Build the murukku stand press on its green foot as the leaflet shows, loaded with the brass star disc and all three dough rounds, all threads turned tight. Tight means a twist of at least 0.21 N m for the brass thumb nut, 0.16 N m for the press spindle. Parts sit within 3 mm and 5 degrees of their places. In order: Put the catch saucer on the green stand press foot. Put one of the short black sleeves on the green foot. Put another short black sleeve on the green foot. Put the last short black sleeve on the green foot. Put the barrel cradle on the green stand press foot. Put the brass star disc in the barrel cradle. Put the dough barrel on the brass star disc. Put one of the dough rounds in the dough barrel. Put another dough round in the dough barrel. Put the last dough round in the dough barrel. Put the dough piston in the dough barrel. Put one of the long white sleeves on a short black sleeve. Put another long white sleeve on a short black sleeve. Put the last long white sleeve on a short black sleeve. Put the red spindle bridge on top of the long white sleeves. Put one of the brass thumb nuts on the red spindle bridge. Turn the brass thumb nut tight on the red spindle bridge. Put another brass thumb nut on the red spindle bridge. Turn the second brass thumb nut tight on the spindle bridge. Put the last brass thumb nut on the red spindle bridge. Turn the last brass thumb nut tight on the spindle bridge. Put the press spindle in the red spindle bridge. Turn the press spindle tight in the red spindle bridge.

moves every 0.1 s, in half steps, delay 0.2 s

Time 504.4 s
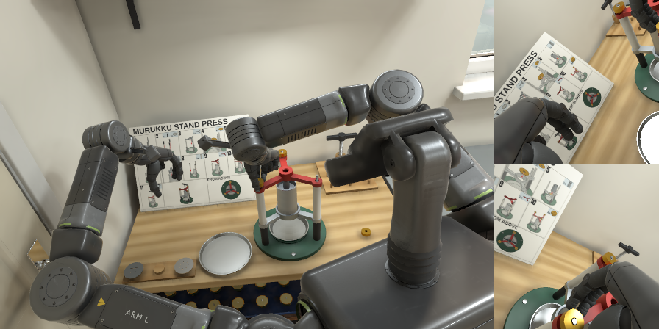C535 R489640423499600500526500596025t514527624i524568625m507567625r491542557l478541551e561583407 L429634422500600500453500412059t515490624i524416625m507416625r490459566l479461560e414615331

R503498499t502499499
R503498499500500500500t501499500l500500501
Rm500501500r499499502l501498502
R503498499500490500500t499498500r499499506l500498505
R503498499500450500500i500501500m499501500l500499504e540518533
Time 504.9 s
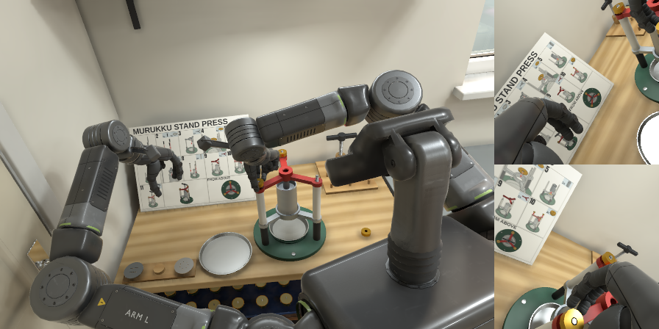C535 R489640423500600500526500597030t515524624i524570625m507569625r490541559l479540553e561583407 L429634422500600500453500412059t515490624i524416625m507416625r490459566l479461560e414615331

R504498499500408500500t500499500r500500504
R506496502499388502500r500500502l501500502
R506496500499384502500r500500502
R503498499500382500500r500500502l500500502
R503498499500384500500r500500502l500500502e573560542
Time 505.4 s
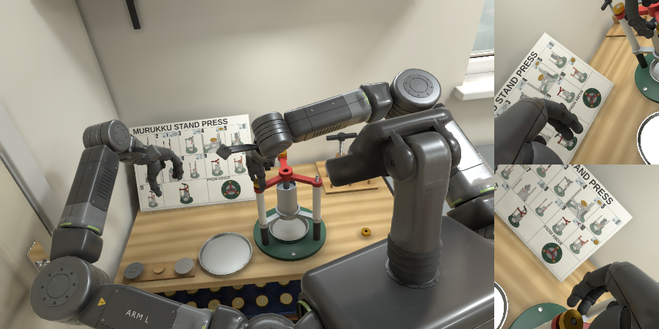C535 R489640423500600500454500589032t515523624i524571625m506570625r490540564l479539557e579589418 L430634422500600500453500412059t515490624i524416625m507416625r490459566l479461560e414615331

R503498499499392502500
R502496501499396502500
R502498501499400502500e510564522
R502498501497400501500e487554515
R503498499497400501500
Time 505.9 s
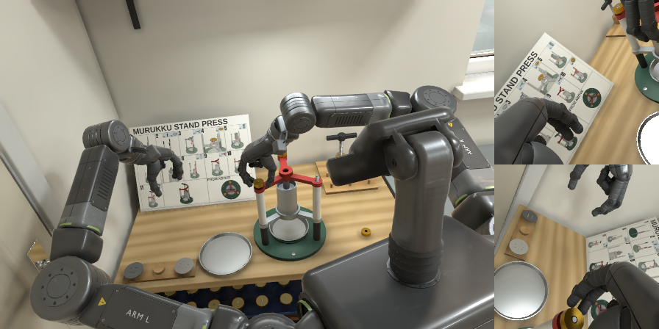C535 R489639423501600500401501513032t515523624i524571625m506570625r490540566l479539559e590605426 L430634422500600500453500412059t515490624i524416625m507416625r490459566l479461560e414615331

R501498498499396502500
R502498501502390501500t500504500i500496500m500497500
R503498499500386500500m500496500e398516479
R501498498500384500500t500504500i500496500
R503498499500386500500t500504500i500501500m500501500e372478446
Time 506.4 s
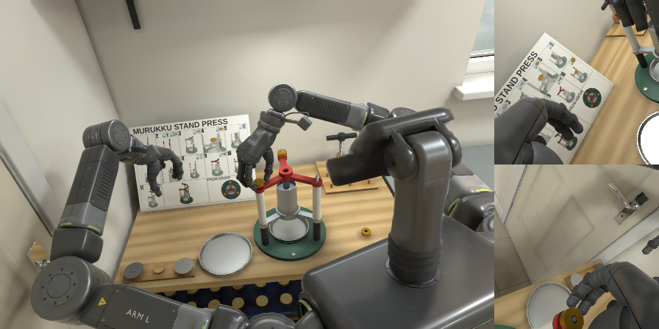C535 R489639423500600500431500427027t515526624i524568625m506568625r490540566l479539559e573615426 L429634422500600500453500412059t515490624i524416625m507416625r490459566l479461560e414615331

R503498497500414500500i500501500
R505498497502492501500t499500500i500499500m500499500
R504500499503568499500t500509498i499494499m500494499r500500498l500500499e577508536
R510498503503608499500t501519494i499490497m500491497r500500497l501500497
R506496500500618500500t503522493i499490497m500491497r500500497
